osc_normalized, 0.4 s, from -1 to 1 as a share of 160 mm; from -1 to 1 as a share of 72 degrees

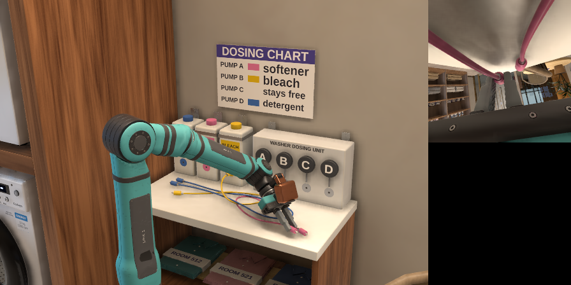R 476 -273 35, -25 -75 -61, 95 -31 -1, 15. Camera -843 -1021 859, 74 59 -33, 62 -78 -3

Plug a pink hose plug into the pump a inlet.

[0.198, 0.387, 0.249, -0.002, -0.002, 0.357, 0.99]
